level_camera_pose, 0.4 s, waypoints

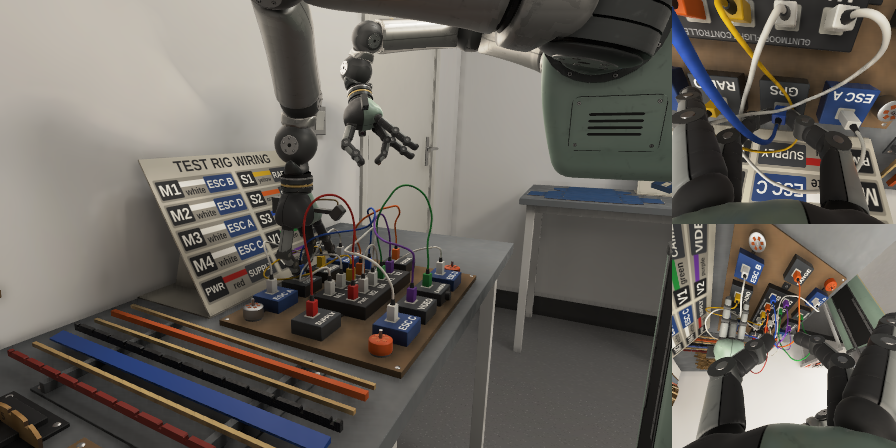R 75 64 989, 11 86 -49, 99 -8 9, 21, tips 0 -20 145, 23 101 130, 0 19 147, -23 101 131. L -73 257 798, -1 100 5, -50 4 -87, 8, tips 0 9 143, 23 -92 138, 0 -17 147, -23 -91 138. Base. Camera 317, 0 21 98, 100 0 0
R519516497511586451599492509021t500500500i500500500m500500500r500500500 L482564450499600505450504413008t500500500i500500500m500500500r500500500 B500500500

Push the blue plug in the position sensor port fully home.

R518516497511586451599492509021i500501499r500502498 L482567449500600505450504413000t500475486i500509505m500543472r500506504
